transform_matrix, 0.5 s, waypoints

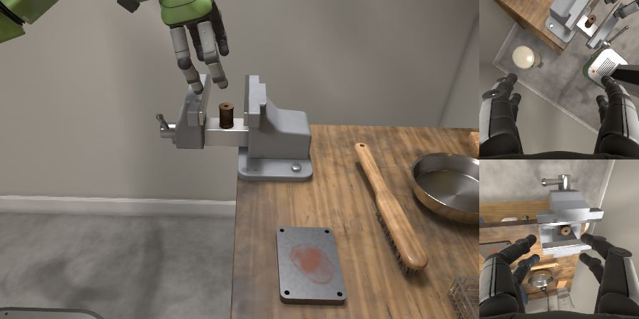R 537 101 1087, 25 18 -95, -3 98 18, 69, tips 19 -43 146, 18 42 147, -18 43 147, -18 -42 147. L 534 348 1170, 13 -17 -98, -82 -57 -1, 126, tips 18 74 147, 18 -74 147, -18 -74 147, -18 74 147. Camera 594 -474 1330, -2 81 -59, 100 3 1
right matrix: -0.969 -0.027 0.247 0.537 0.018 0.984 0.178 0.101 -0.248 0.177 -0.953 1.087; gripper: 0.069; thumb: 0.019 -0.043 0.146; index: 0.018 0.042 0.147; middle: -0.018 0.043 0.147; ring: -0.018 -0.042 0.147
left matrix: 0.560 -0.818 0.127 0.534 -0.800 -0.575 -0.172 0.348 0.214 -0.005 -0.977 1.170; gripper: 0.126; thumb: 0.018 0.074 0.147; index: 0.018 -0.074 0.147; middle: -0.018 -0.074 0.147; ring: -0.018 0.074 0.147

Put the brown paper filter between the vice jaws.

right matrix: -0.875 -0.093 0.475 0.515 0.085 0.936 0.341 0.056 -0.476 0.339 -0.811 1.108; index: 0.018 0.043 0.147; ring: -0.018 -0.043 0.147
left matrix: 0.562 -0.817 0.128 0.534 -0.799 -0.576 -0.171 0.349 0.213 -0.007 -0.977 1.170
